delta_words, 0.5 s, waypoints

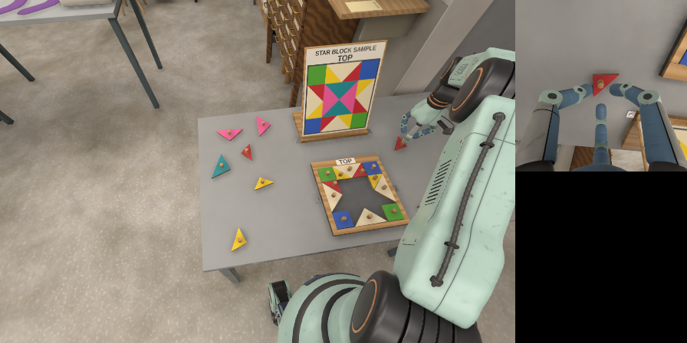R 550 658 534, 0 100 -1, -98 0 20, 31, tips 0 -23 146, 20 11 146, -20 12 147. Base. Head -8 60. Camera 722, 0 87 50, 100 0 0

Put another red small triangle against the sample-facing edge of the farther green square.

R down 8 tipaway 0 open 1t500500500i501501499m499501499 B500500500
